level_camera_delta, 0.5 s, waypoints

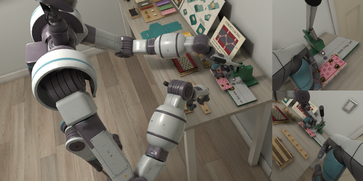R 112 1138 920, 0 100 0, 81 0 58, 10, tips 24 36 133, 26 80 136, 8 55 93. L 293 1261 1213, 1 99 -14, -100 1 5, 1, tips 24 -42 134, 27 -72 136, 9 -55 79. Base. Camera 1293, -12 72 68, 99 17 0

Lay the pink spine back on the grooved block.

R500500500500500500499t500500500i500500500m500500500 L324485397499494501499t501490495i502510495m500500500 B500500500
